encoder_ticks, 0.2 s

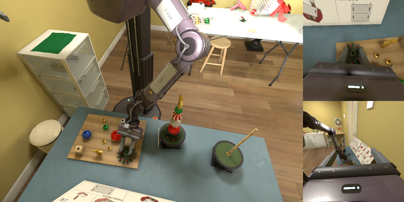R joints 68 49 -62 87 -45 58 -133, 528 -54 552, -17 98 -7, 98 17 10, 110. L joints 22 64 -87 89 21 -37 -85, 431 407 62, 64 24 -73, 36 -93 0, 35. Torso joints 899. Base. Camera 560 669 765, -49 -40 -78, -65 76 1
2817,2606,1344,3034,1537,2710,531,110,2302,2778,1059,3062,2281,1621,1084,35,899,0,0,2048

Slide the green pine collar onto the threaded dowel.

2817,2606,1344,3034,1537,2710,532,110,2299,2744,1058,3011,2283,1639,1088,35,899,0,0,2048
